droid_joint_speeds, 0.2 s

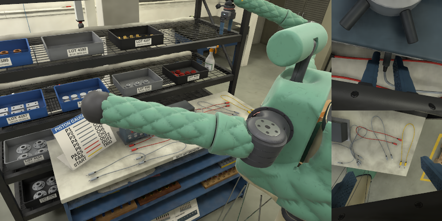R joints 159 76 -135 105 -70 108 -154, 600 -589 552, 0 0 -100, 0 -100 0, 110. L joints 99 29 -126 112 -117 49 -107, 724 32 45, 31 -13 -94, -38 -92 1, 23. Torso joints 788. Camera -20 901 957, 49 -68 -55, -80 -60 3

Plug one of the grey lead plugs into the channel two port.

[0.01, 0.00, 0.00, 0.00, 0.00, 0.01, 0.00, 0.00, 0.14, 0.04, 0.04, 0.19, 0.07, 0.14, 0.16, 0.79, -0.005]
